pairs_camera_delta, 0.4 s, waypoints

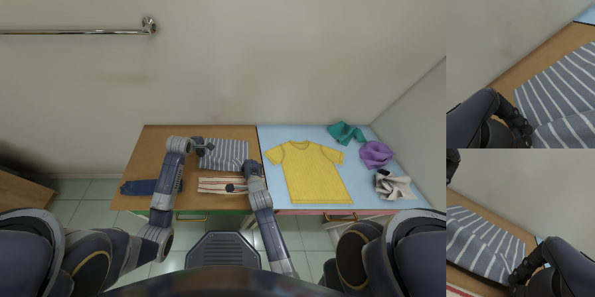R 101 99 714, -10 18 98, 12 -97 20, 0, tips 15 35 125, 24 45 124, 7 48 125, -10 43 56, -22 42 51. L -106 22 739, 10 59 80, -9 81 -58, 0, tips 15 -34 124, 24 -47 124, 6 -47 124, -10 -43 56, -22 -42 51. Base. Head 0 54. Camera 1448, 0 -58 -81

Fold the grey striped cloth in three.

R: position x=-1 y=+0 z=+0 rotation rx=+0.6 ry=+0.1 rz=+0.1 grip=+1 thumb thumb_x=+1 thumb_y=+13 thumb_z=-4 index index_x=-2 index_y=-3 index_z=-1 middle middle_x=-1 middle_y=-5 middle_z=-2 ring ring_x=+0 ring_y=+0 ring_z=+0 little little_x=+0 little_y=+0 little_z=+0 | L: position x=+1 y=+0 z=+21 rotation rx=+0.4 ry=-0.4 rz=+0.5 thumb thumb_x=+1 thumb_y=-8 thumb_z=-2 index index_x=-2 index_y=+4 index_z=-2 middle middle_x=+0 middle_y=+2 middle_z=-1 ring ring_x=-1 ring_y=+0 ring_z=+0 little little_x=+0 little_y=+0 little_z=+0 | base forward=+0 left=+0 turn_left=+0.0 | head pan=-0.1 tilt=+0.0
